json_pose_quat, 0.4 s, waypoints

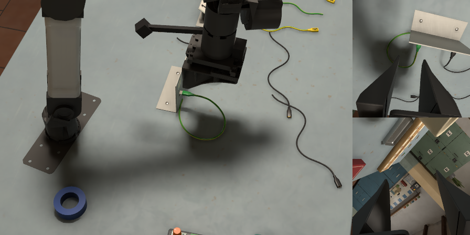R 272 -306 118, 92 13 -38, 11 83 54, 75. L 271 443 110, -6 -6 -100, -17 99 -5, 36. Camera 565 -215 953, -26 53 -80, 91 42 -2
{"right": {"position": [0.272, -0.306, 0.118], "rotation": [0.519, 0.202, 0.804, 0.208], "gripper": 0.075}, "left": {"position": [0.271, 0.443, 0.110], "rotation": [0.030, 0.082, -0.996, 0.025], "gripper": 0.036}}

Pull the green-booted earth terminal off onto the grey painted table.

{"left": {"position": [0.264, 0.454, 0.050], "rotation": [0.059, 0.082, -0.995, 0.008]}}
